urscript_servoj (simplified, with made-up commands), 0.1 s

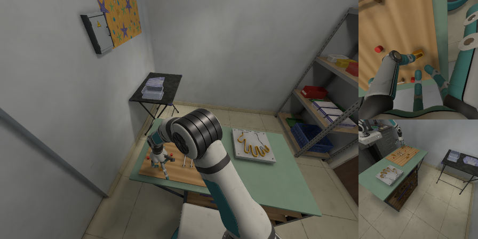R joints -50 42 102 0 36 -62, 406 409 907, 0 0 -100, -37 93 0, 31, tips 0 -24 146, 113 -36 129, 13 19 147, -14 19 147, -110 -35 132. Torso joints 763. Base. Head 11 44. Camera 22 206 1713, 70 14 -70, 20 -98 0
servoj([-0.8665, 0.7357, 1.7837, 0.0049, 0.6211, -1.0842])
rq_move(205)
set_thumb([0.000, -0.024, 0.146])
set_index([0.113, -0.036, 0.129])
set_middle([0.013, 0.019, 0.147])
set_ring([-0.014, 0.019, 0.147])
set_little([-0.110, -0.035, 0.132])
set_torso([0.763])
set_base([0.000, 0.000, 0.0000])
set_head([0.1985, 0.7707])

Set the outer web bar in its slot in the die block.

servoj([-0.8716, 0.7442, 1.7823, -0.0045, 0.6086, -1.0714])
set_thumb([0.000, -0.024, 0.147])
set_little([-0.113, -0.037, 0.129])
set_base([0.000, 0.000, -0.0002])
